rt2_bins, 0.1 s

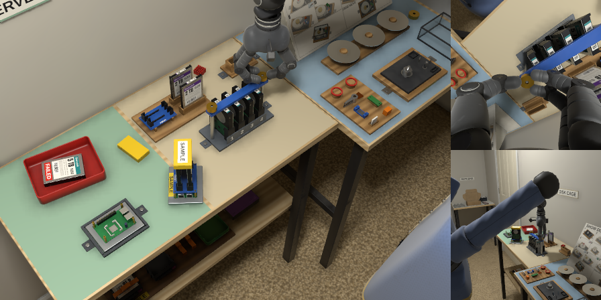R 694 48 125, 0 0 -100, 55 83 0, 15, tips 0 -19 158, 15 17 160, -15 18 160. Camera -95 732 1170, 50 -36 -79, -58 -81 0

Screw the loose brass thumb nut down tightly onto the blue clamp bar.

0 128 128 128 128 128 95 255 128 128 128 128 128 128 128 128 128
